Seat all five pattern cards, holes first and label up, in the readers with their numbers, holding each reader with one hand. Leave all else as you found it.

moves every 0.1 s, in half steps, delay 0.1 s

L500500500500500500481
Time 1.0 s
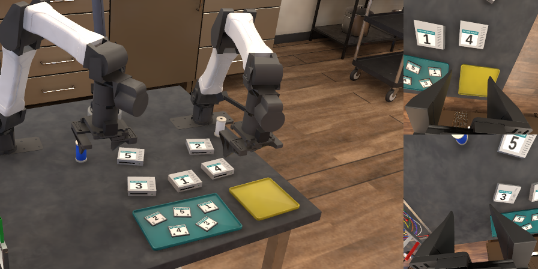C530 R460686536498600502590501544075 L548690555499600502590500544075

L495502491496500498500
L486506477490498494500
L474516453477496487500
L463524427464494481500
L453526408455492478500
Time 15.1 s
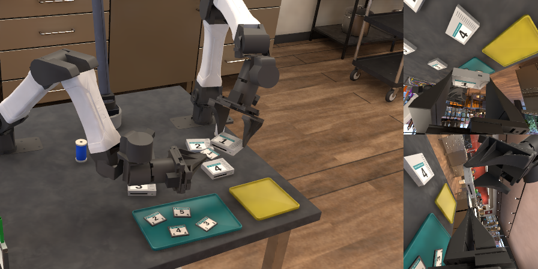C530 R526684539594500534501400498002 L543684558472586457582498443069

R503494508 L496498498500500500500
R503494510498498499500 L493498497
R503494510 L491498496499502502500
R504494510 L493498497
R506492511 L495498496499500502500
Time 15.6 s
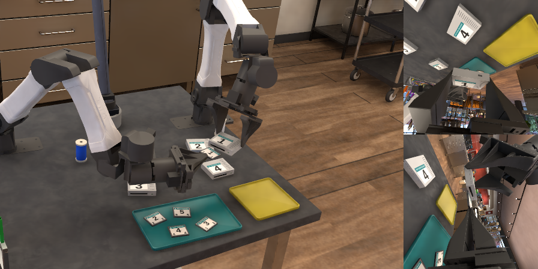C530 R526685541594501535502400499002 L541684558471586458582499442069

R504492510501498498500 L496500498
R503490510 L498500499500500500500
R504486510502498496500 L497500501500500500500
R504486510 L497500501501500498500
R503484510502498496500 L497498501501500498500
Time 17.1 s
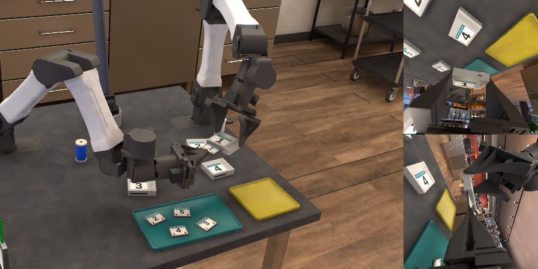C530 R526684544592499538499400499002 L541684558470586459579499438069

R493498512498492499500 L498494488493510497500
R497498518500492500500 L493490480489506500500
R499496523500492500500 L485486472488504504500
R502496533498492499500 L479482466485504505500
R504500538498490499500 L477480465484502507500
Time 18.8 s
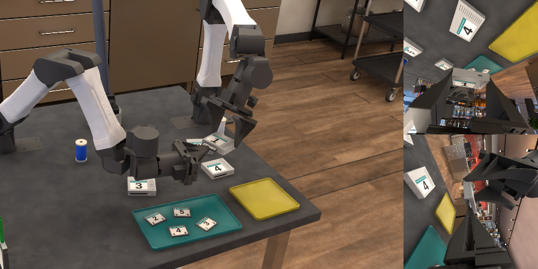C530 R527683548590499543499400500002 L537684556466584458576498435069

R501502626 L428414380
L428414380434530525500
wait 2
R500502612498468499500 L436426392442526522500
R500504595498472499500 L447438407449522518500
R502504574500478500500 L460454428462516515500
R502504553500486500500 L475470451475510509500
R502504531500492500500 L489484474485506505500
R503502508500498500500 L500494496496502500500
R500500489500502500500 L506502511505498498500
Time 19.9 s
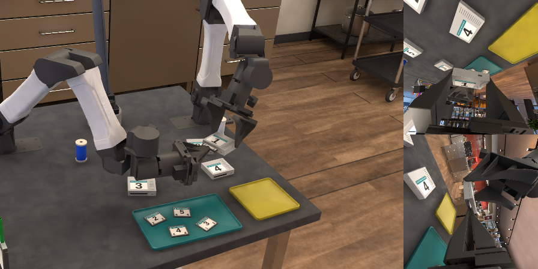C530 R528684548591499541499400500002 L538684557468585459576498435069

R498500478500506500500 L509508525512494496500
R497500475 L508508527513496494500
L507508526
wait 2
R499496491498502499500 L502502512505498498500
R500494500498500499522 L496498500500500500500
R501496503 L498496499500500500500
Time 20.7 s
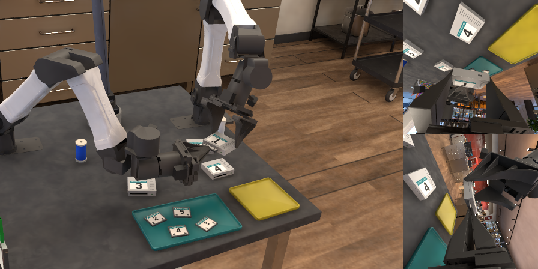C530 R527684547591500541500400500002 L538684558468586460577498436069

R500496500501500498500
hold
L502496496498500499500
hold
R499500497 L499496497
R492500488 L505500509498496499500
R485500474 L510506519498490499500
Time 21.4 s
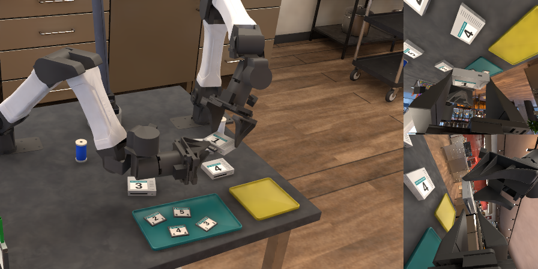C530 R527683547591499540499400499024 L538684558468586460577498436069

R477500450500506500500 L494514515497472501500
R476500432500512500500 L473522502497452501500
R482500428500516500500 L460526492497440501500
R488498435498516499500 L451528489497438501500
R492496451498514499500 L446528485497436501500
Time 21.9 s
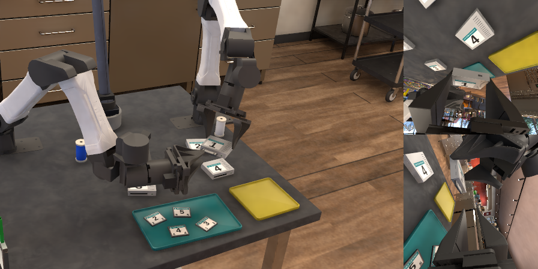C530 R523684535594499534499400500024 L535689560480586453592499460069

R496494466500510500500 L445526482497438501500
R497496480500506500500 L447524481497438501500
L447528481497436501500
L448534483498436499500
L450542486500442500500
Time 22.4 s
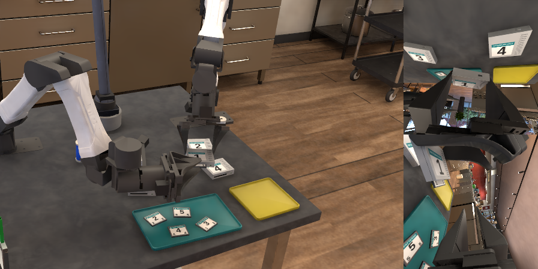C530 R522684528596500528500400500024 L522697557507586450599500514069

L460550486497456501500
L473556487496470500500
L487548490
L496538494498494499500
L499528497
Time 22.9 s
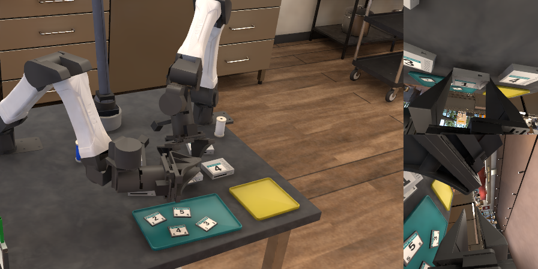C530 R522684528596500528500400500024 L513709555523586455589500545069

L501522498
L501514498
hold
hold
hold
R492488484500506500500 L500504500500500500510
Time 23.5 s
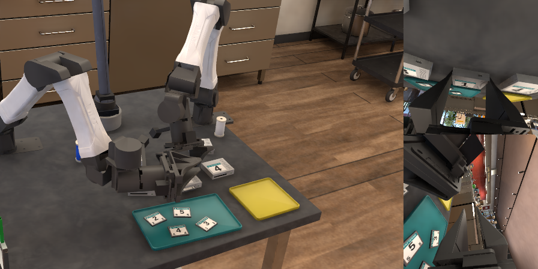C530 R522684528596500528500400500024 L513713555523586455589500546069

R479478468500510500500 L500502500
R462464446498514499500 L500496500
R448454427499520497500 L500486500
R435442411501524498500 L498468499
R429436404500526500500 L499450493
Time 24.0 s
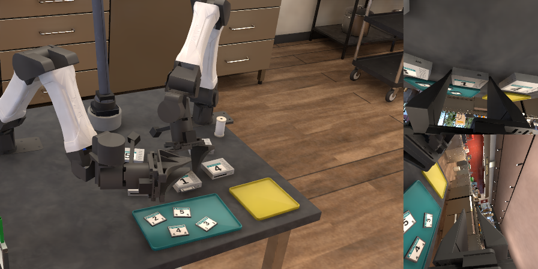C530 R514677516599499517499400500024 L513712555523586455589500546075

R428430402500526500500 L496434477496498498500
R427432404500526500500 L489430459496496498481
R424432405500526500500 L482448428494490498500
R422432404500526500500 L473478403493486495500
R425430403500526500500 L466498387494484493500
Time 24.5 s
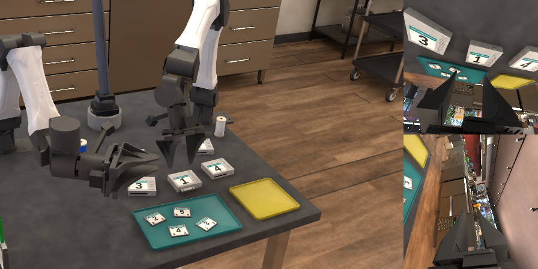C530 R496662492600500494500400500024 L511698545526584453587501550056

R429430402501526498500 L466500383494484493500
R432434408499524497500 L469498386492484493500
R434440417498522499500 L474502399493486495500
R442450431498518499500 L479512418497490497500
R452456444498516499500 L481522434499492497500
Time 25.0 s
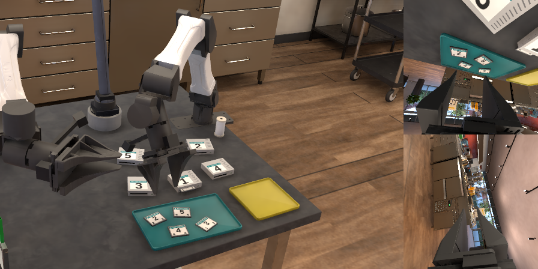C530 R479648469596500474500400500024 L503698517536580452580501561056

R463466457498512499500 L489528457500496496500
R474474468500508500500 L495528476
R486486481 L497518490
R496494490 L499508493
hold
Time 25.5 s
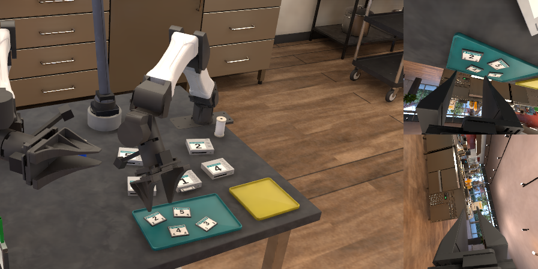C530 R473641461594499467499400501024 L502703509539579453578500563056

hold
L496518494
R499504497 L497534490498498499500
L499544493
L500544496
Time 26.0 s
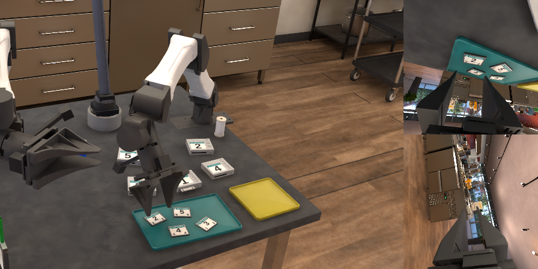C530 R473641461594499467499400501024 L501706508539579452578500563056

L501538498
L500532500
L497522501
L499514502
L502514501502498501482
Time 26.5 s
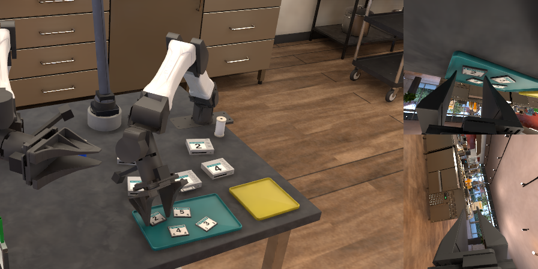C530 R473641461594499467499400501024 L501712507539578452577501563056

hold
hold
L496514500503500499493
L497514501
L500514500502500501500
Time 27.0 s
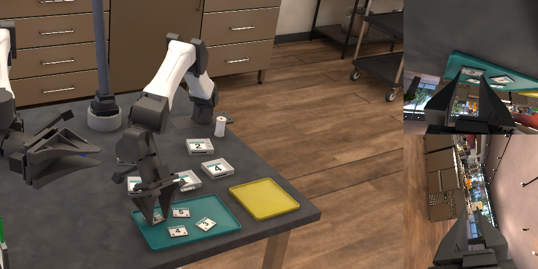C530 R473641461594499467499400501024 L501712507539578452577500564042

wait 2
R507512514502496501500 L499500508
R519520533502492501500 L504482517502502501500
R528528552502488501500 L508454533502508501500
R541528568500482500500 L514430546500518500500
R548530580498478499500 L524424557497534501500
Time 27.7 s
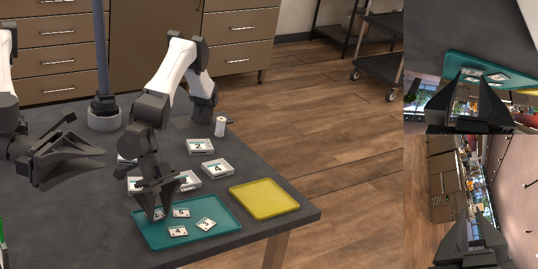C530 R476645466596500471500400500024 L502709510539579452578499562042

R549532582496476498500 L534436565497550501500
R550536585498476499500 L541452568498558499500
R551536587498476499500 L540464566498560499500
R550538589498476499500 L537468564501562498500
R549540591498476499500 L538468567501562498500
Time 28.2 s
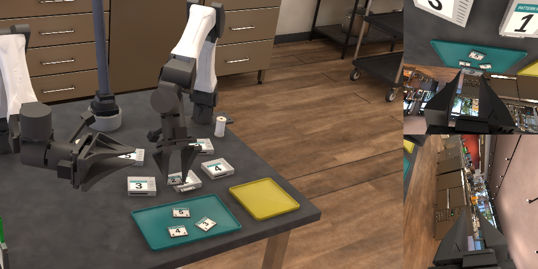C530 R488654486599500490500400499024 L510695525517578440596500527042

R548542589500476500500 L538466565500562500500
R547546586500476500500 L541468564498560499500
R548548584500476500500 L539470563498560499500
R548546584501476503500 L535472564498558499500
R549544587501476503500 L528476559500552500500
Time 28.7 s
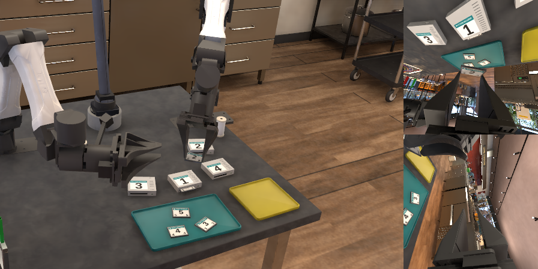C530 R500664507599499510499400500024 L520687541485578439597498475042

R548542589500476500500 L525480551500544500500
R550542589500476500500 L518484540500534500500
R550542589500476500500 L513486527497522501500
R550540589500476500500 L506488513497512501500
R548538584500476500500
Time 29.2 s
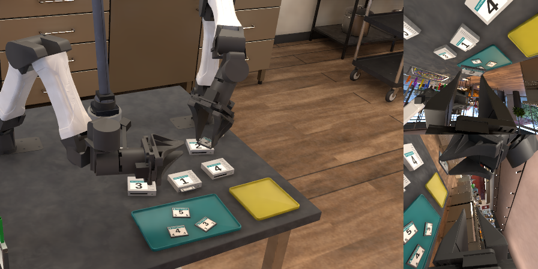C530 R512673528596499529499400499024 L526683552466578448583499444042

R542534573500480500500
R534528559498484499500
R525524549498486499500
R517520537498490499500
R510514523500494500500
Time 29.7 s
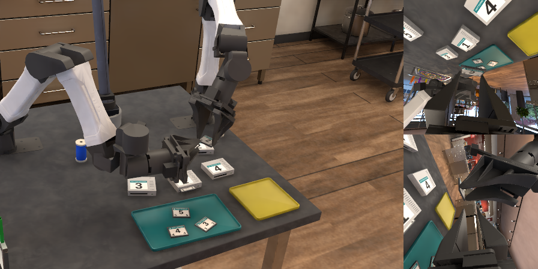C530 R521680545590499544500400499024 L526683553465578448582499442042

hold
hold
hold
R506506507500498500490
R511510515
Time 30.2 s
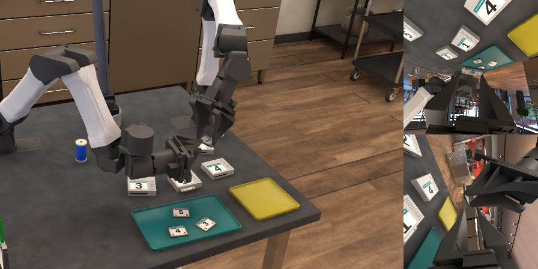C530 R522682548589499547500400499024 L526683553465578448582499442042

R514510519501498498500
R512508518
R511506515
R510504513
hold
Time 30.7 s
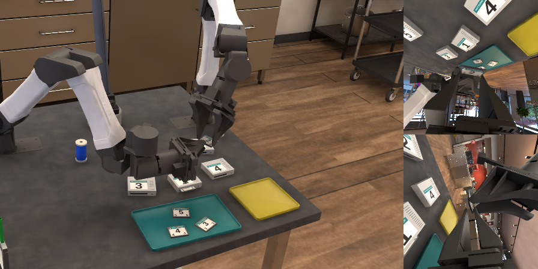C530 R525684552588499548499400499014 L526683553465578448582499442042

hold
R502500501
R502500501500500500495
R502502501
hold
hold
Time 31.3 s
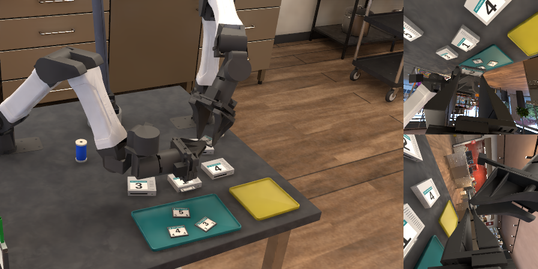C530 R525684553588499548499400499008 L526683553465578448582499442042

R502500501500500500492
hold
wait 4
L501494498498500499533
hold
hold
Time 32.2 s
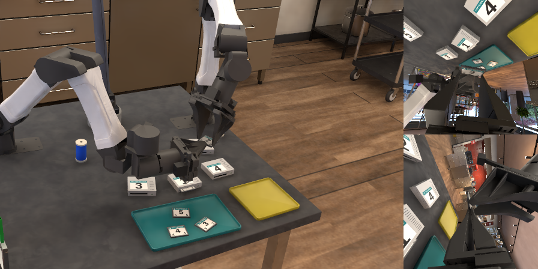C530 R525684553588498548499400498002 L526683553465578448581499442046

hold
L504492506
L512486518
R495504496 L518488540503494499500
R481504488 L518498568512484496500
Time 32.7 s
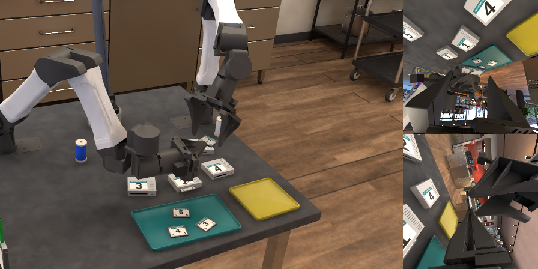C530 R525684553588498548499400498002 L527682554465578448582498442075

R470506484 L509514584522472494500
R464502481 L501530582530462490500
R472494484 L495542576534456490500
L488550573535454488500
L487548575535454488500
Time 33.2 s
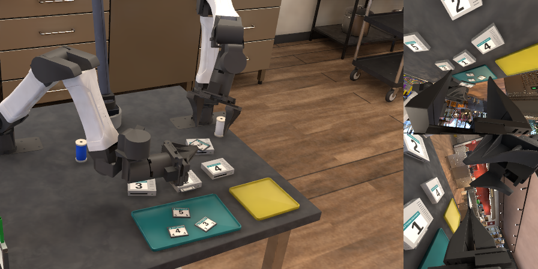C530 R519685549588499548501400498002 L529686571482588457593502464075

R497494501 L486544578533454488500
R497494501 L484544578533454488500
L484546576533456488500
L487546568530460489500
L489550558525464491500
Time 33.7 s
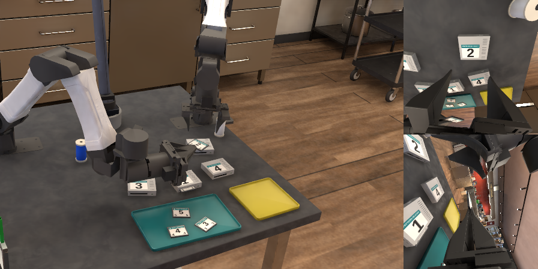C530 R519685549588499547500400498002 L525697589504598481600497502075

L494546543519474495500
L498536527512486496500
L499524513
hold
L501506503
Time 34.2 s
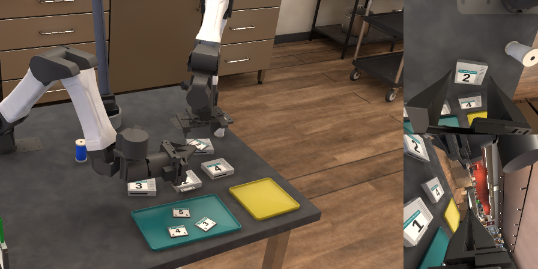C530 R519685549588499547500400498002 L523706599510599496597491520075

hold
hold
L501510503
L503520503
L507524505
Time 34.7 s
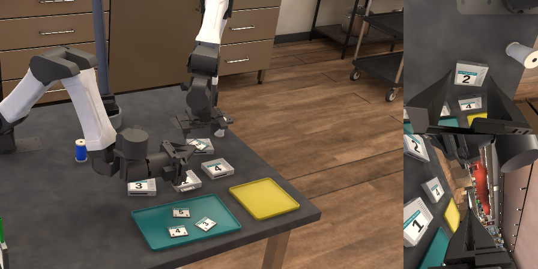C530 R519685549588499547500400498002 L523707599510599496597491521075

L509522504
L510518502500500504500
L506518500499500508500
L501518498497500512500
L496518498497500514500
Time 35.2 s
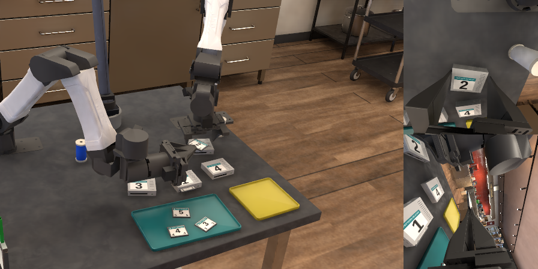C530 R519685549588499547500400498002 L525712599507600496598494521075

L496512498497500512500
hold
hold
L500500500500500500460
L500500500500500500460
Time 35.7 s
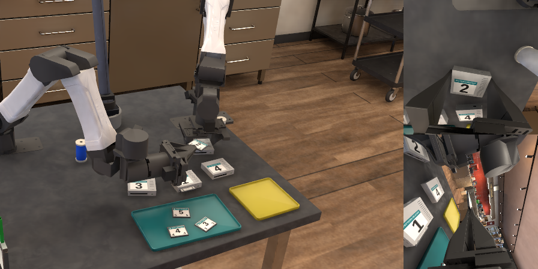C530 R519685549588499547500400498002 L524715599500600494598501520075

L500500500500500500460
L500500500499500502490
L500500500499500502490
L500500500500500500490
hold
L500500500
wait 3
L500484500
L501464498
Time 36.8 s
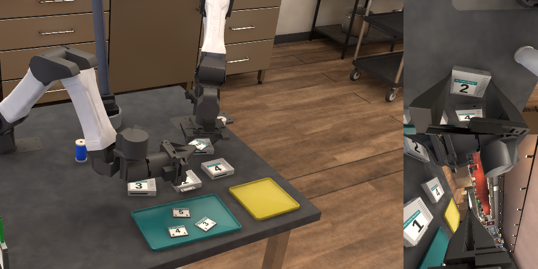C530 R519685549588499547500400498002 L524714599500600494598501520069

L503436486500510500500
L511420472498522499500
L525422454497538501500
L537438441500550500500
L540450432500558500500
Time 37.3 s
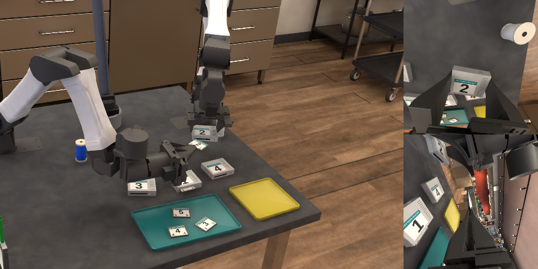C530 R519685549588499547500400498002 L528699593499600494600501502069

L540454428498560499500
L539454425498560499500
L537458424498558499500
R505492498496510498500 L525462428500548500500
R512492496496518498500 L511468435500538500500
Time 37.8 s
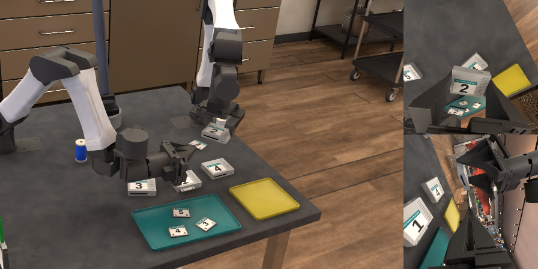C530 R519685549588499547500400498002 L537688575497600494589500454069

R515492495498522499500 L501480451500522500500
R515494500500520500500 L494490467
L492496484
R504494502
R500494500499502497500 L497498497
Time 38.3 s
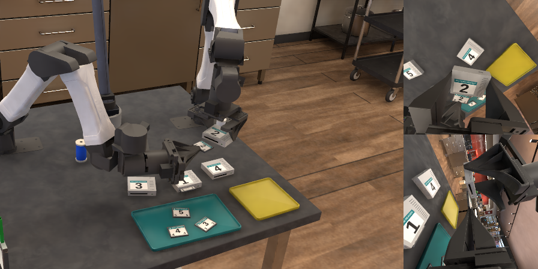C530 R522685548594501534501400498002 L537685566497600495582500442069

hold
hold
R502494505 L496498498
R503494508499498497500 L494500500
R504492510 L494500500
R504492510 L494500500
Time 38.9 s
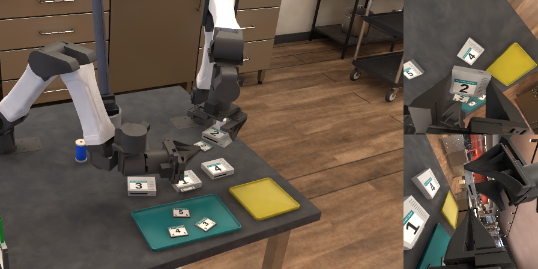C530 R522685549594500534501400499002 L537685566497600495582499442069

R504494510 L493500501500498500500
R504494510499498497500 L493498501
R504492510500498496500
R505488509 L497500501501500498500
R504486510 L500498500
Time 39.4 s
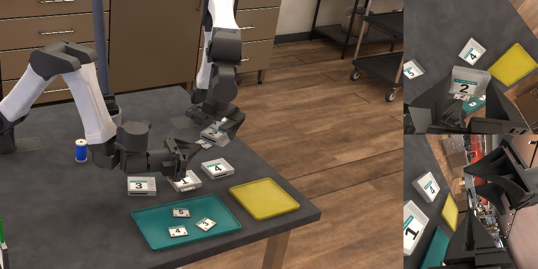C530 R523684551594500535500400499002 L536685566497600495582500443069

R504486510502498496500 L500498500499500497500
R503484510502498494500 L498498499499500497500
R503482510501498492500 L498498499499500497500
R501478509 L501498498499500497500
R501476509 L502498496499502497500
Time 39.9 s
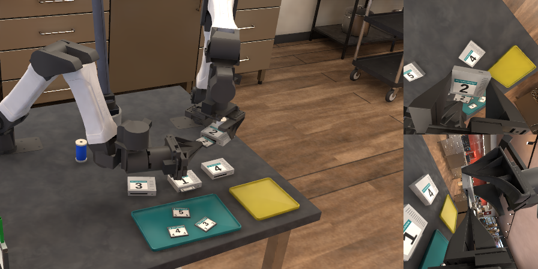C530 R523684552594498535499400497002 L536685568500600497582499443069

R497482507498496495500 L501500492497502501500
R495488507497494497500 L503500488494502504500
R494492509496494498500 L504500484494504504500
R496494509496494498500 L505500487495506502500
R495498507498494499500 L505500489496508500500
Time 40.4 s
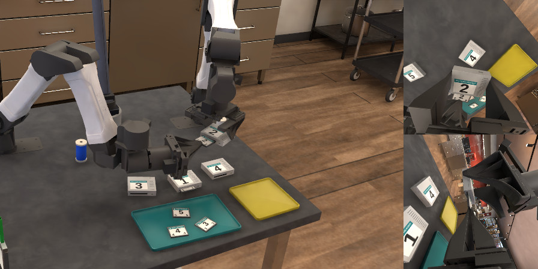C530 R523684553593498537499400498002 L536685567498600497581500441069

R494496510 L502498490496510500500
R494496510500492500500 L501498492496512498500
R494498510502492501500 L499498491496512498500
R496496520500490500500 L492498482493506501500
R499494523 L483500472488502504500
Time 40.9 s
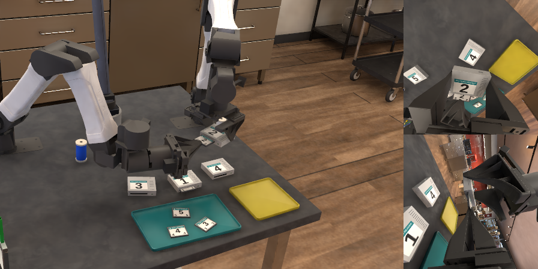C530 R522684554592499539499400498002 L536685566497600497576500435069

R501494530499492497500 L478500463483500506500
R501494535499490497500 L477500461483498506500
R500494532 L482500465484498507500
R500494532
hold
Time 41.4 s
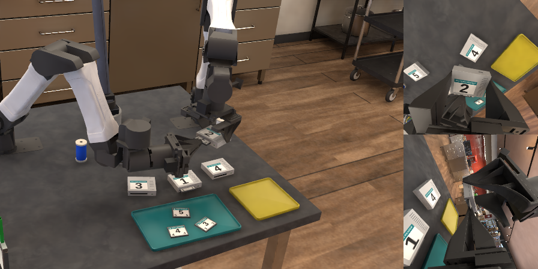C530 R523684555592499539499400498002 L533686564495600494576500435069

hold
R504494545499486497500 L474496446477502510500
R505492558497482497500 L464492429469504513500
R506492571497478497500 L453488408460506518500
R502492585497474497500 L441484385450508523500
R498492596498470495500 L426476364440510530500
R495492608500466496500 L413468346433512533500
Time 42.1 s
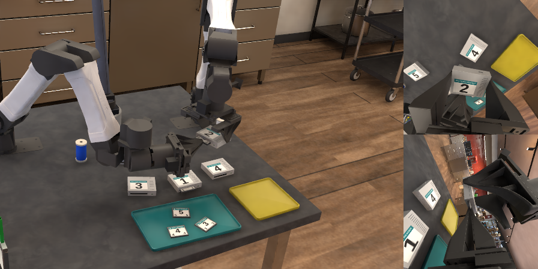C530 R523683557591499541499400499002 L533686564494600493576500435069

R495490614497464497500 L409464336427514537500
R492490620497464497500 L404458327421514539500
L404458325
R494492621 L404458325
R495492619497462497500
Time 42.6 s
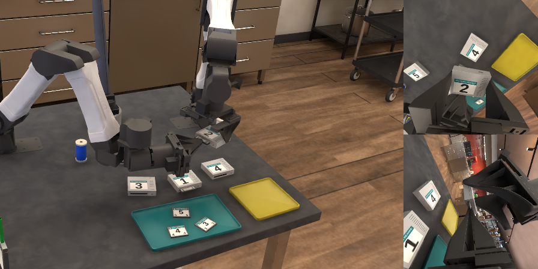C530 R523683557591498541499400499002 L532686564494600493576500435069

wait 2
R495490604499468497500 L415466343429512536500
R496492589499472497500 L429474366440508530500
R499492571499478497500 L444484398454506522500
R501492552499486497500 L461490430468502515500
R501492529499492497500 L479496461482500508500
R500494504499498497500 L493498491496498500500
R500494489499502497500 L503498514506498496500
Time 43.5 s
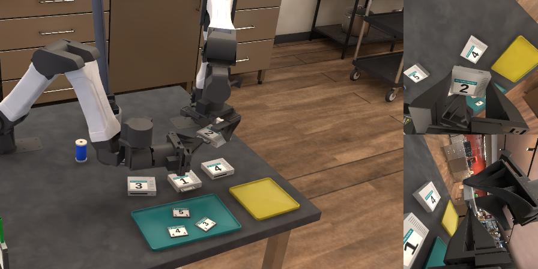C530 R524684557592499540499400499002 L533685565497600496576500435069

R500494478501506498500 L511496532514498493500
R500492478501506498500 L511496532514496493500
R500492483 L509498532
L509498532514498493500
R500494483499506497500
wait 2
R500494494501502498500 L503498514506498496500
R501494503499500497522 L496500498500500500500
R501492503499500497500 L497500497497500501500
L498498499500500500500
hold
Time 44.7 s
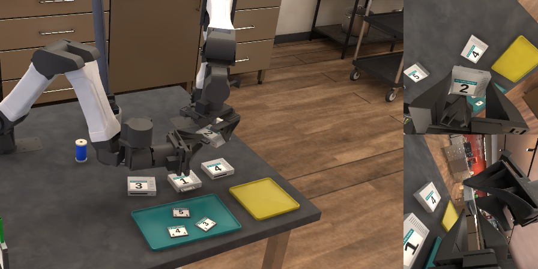C530 R523684557592499540499400499024 L533685565496600495576500435069

R501494498 L502498501
hold
R499494497 L499498502
R488494493 L509498515498498499500
R474496489 L519502533500492500500
R467498486 L509514553500476500500
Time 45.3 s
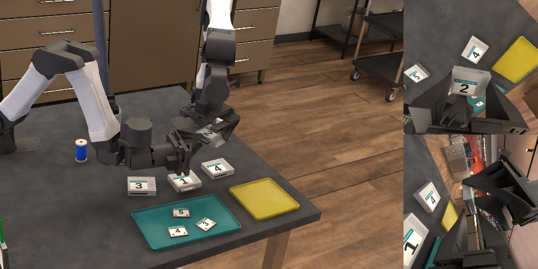C530 R523683556592499540499400499024 L534686566497600496577500436069

R469496485 L493526566498456499500
R480494492 L480534572498444499500
R491494496 L479536569500438500500
L472542569499438502500
L470546570497436501500
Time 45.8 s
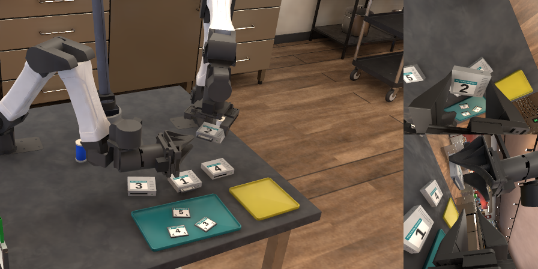C530 R517684554592499539499400499024 L531693583498600495596500472069

L471550570498438499500
L474554563500442500500
L479560546500456500500
L487562527498474499500
L495552511498488499500
